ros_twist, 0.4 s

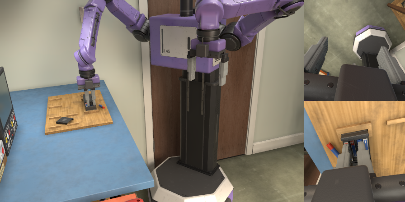R 492 -235 52, 0 0 -100, 80 -60 0, 15. L 488 327 250, 0 0 -100, 0 -100 0, 94. Camera 1266 699 526, -74 -56 -38, -59 80 -4

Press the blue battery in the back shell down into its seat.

right_twist: {linear: {x: -0.019, y: 0.014, z: 0.051}, angular: {x: 0.00, y: 0.00, z: 0.15}}
right_gripper: {position: 0.015}
left_twist: {linear: {x: 0.000, y: 0.000, z: 0.000}, angular: {x: 0.00, y: 0.00, z: 0.00}}
left_gripper: {position: 0.094}
